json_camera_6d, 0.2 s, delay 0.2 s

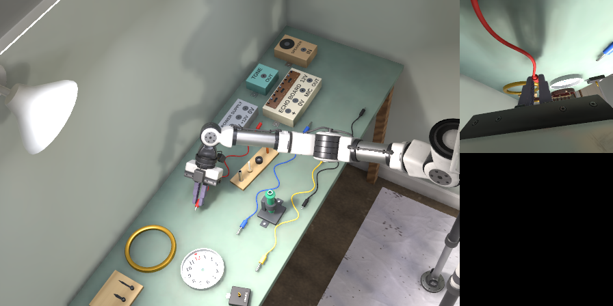R -100 152 1906, -19 94 30, 92 28 -29, 10. Base. Camera 1669, -10 -58 -81
{"arm": {"position": [-0.100, 0.152, 1.906], "rotation": [0.355, -0.216, 0.909, 0.916, 0.276, -0.292], "gripper": 0.010}, "base": [0.000, 0.000, 0.000]}

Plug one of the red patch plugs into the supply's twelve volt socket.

{"arm": {"position": [-0.084, 0.083, 1.864], "rotation": [0.217, -0.585, 0.781, 0.976, 0.108, -0.190], "gripper": 0.000}, "base": [0.000, 0.000, 0.000]}
